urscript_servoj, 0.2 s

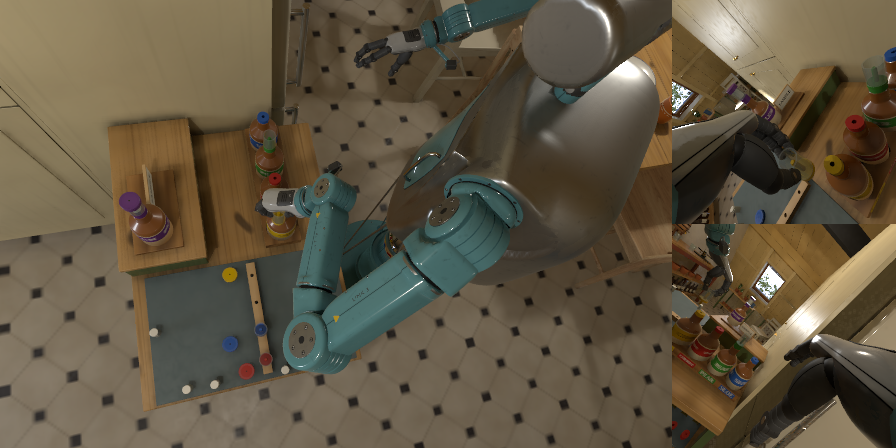R joints -2 71 -36 125 35 -7 16, 354 -201 311, 33 34 -88, 62 63 48, 96, tips 15 -12 123, 21 106 124, 4 106 125. L joints 22 55 -59 133 7 -92 92, 336 260 262, 0 1 -100, -90 -44 0, 25, tips 15 -27 124, 24 -67 126, 6 -66 125. Torso joints 527. Base. Camera 165 535 1194, 4 -33 -94, -83 -54 15
servoj([-0.0310, 1.2438, -0.6328, 2.1897, 0.6130, -0.1265, 0.2823]) # right
rq_move(0) # right
set_thumb([0.015, -0.012, 0.123]) # right
set_index([0.021, 0.106, 0.124]) # right
set_middle([0.004, 0.106, 0.125]) # right
servoj([0.3801, 0.9679, -1.0380, 2.3245, 0.1237, -1.6131, 1.5999]) # left
rq_move(190) # left
set_thumb([0.015, -0.027, 0.124]) # left
set_index([0.024, -0.067, 0.126]) # left
set_middle([0.006, -0.066, 0.125]) # left
set_torso([0.527])
set_base([0.000, 0.000, 0.0000])

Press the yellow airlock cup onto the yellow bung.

servoj([-0.0331, 1.2438, -0.6311, 2.1907, 0.6121, -0.1264, 0.2826]) # right
servoj([0.4235, 0.8762, -1.0477, 2.3101, 0.1232, -1.6639, 1.5501]) # left
rq_move(228) # left
set_thumb([0.018, -0.052, 0.115]) # left
set_index([0.022, -0.052, 0.121]) # left
set_middle([0.005, -0.053, 0.120]) # left
